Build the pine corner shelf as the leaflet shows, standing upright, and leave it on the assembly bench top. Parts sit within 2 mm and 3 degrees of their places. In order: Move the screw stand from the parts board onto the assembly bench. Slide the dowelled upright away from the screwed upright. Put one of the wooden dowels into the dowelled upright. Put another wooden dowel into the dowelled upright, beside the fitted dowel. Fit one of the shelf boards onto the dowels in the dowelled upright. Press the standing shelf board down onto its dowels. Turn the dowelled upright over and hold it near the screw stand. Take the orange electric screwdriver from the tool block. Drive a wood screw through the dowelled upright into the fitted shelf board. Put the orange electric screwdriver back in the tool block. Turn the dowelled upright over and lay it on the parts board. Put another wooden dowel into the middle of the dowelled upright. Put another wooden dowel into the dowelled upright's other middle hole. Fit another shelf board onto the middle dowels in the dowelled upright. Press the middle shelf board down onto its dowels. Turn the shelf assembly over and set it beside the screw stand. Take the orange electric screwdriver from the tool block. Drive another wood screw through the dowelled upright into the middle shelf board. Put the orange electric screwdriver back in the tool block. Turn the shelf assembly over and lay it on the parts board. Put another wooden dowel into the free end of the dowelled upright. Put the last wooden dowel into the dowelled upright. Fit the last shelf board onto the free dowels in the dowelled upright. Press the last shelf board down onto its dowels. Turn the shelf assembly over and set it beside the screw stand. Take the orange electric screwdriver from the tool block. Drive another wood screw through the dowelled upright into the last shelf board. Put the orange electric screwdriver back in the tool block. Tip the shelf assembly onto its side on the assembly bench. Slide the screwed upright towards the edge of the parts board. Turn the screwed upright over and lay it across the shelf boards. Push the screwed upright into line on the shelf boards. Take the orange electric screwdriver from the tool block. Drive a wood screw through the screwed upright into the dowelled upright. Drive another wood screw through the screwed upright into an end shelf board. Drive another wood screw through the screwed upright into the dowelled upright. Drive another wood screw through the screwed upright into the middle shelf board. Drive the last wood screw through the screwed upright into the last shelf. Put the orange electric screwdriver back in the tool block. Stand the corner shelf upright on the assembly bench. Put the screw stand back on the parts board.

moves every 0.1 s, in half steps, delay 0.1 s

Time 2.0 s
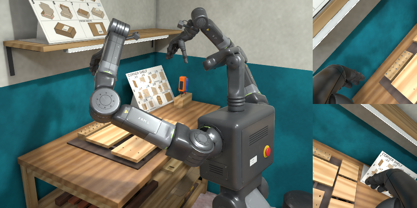C520 R527559575500600501431499572096t515488623i521606624m504606625r487607622l472604602e601558585 L450570527499600501569501428096t515512623i521394624m504394625r487393622l472396602e461578453

R501454502e505456490 L503454501e510458503
R501456502498500501500e503458490 L500456500e510460503
R503458501e504460492 L501458502e508462504
R503456501e504458492 L501456502e508462506
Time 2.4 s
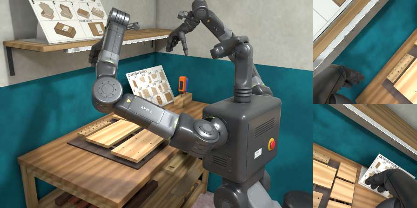C520 R526550575499600500431499572096t515488623i521606624m504606625r487607622l472604602e602549583 L450561527499600501569501428096t515512623i521394624m504394625r487393622l472396602e463569453

R502458499e504458492 L503456501500500500500e508462504
R502460499e502460493 L502460499e508462504
R501460502e502460493 L502460499e506464504
R501458502500500500500e502458493 L503458501500500500500e507464508
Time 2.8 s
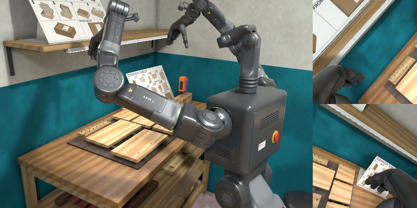C520 R526541575500600500431499572096t515488623i521606624m504606625r487607622l472604602e603540581 L450553527499600500569501428096t515512623i521394624m504394625r487393622l472396602e465561454

R501458502e500460494 L503458501e506466511
R503462501e501462496 L501462502e505468509
R503470501e502466499 L500470500e503474508
R503478501e503474501 L502478499e500482506
